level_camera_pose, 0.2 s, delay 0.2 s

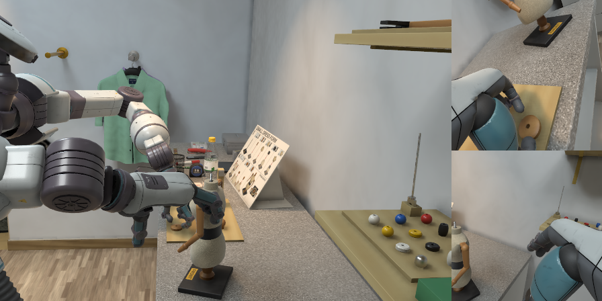R -77 336 724, 12 85 52, 90 -31 29, 119, tips 21 -14 152, 30 130 154, 6 130 155. L -138 638 1371, 0 100 1, -78 -1 62, 29, tips 24 -24 133, 25 -92 135, 9 -54 93. Base. Camera 660, 1 25 97, 100 -5 0
R481584431512585552590469529119t500500500i500500500m500500500 L466659593500600501422499562029t500500500i500500500m500500500 B500500500

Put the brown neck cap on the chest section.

L465662593500600501422499562029
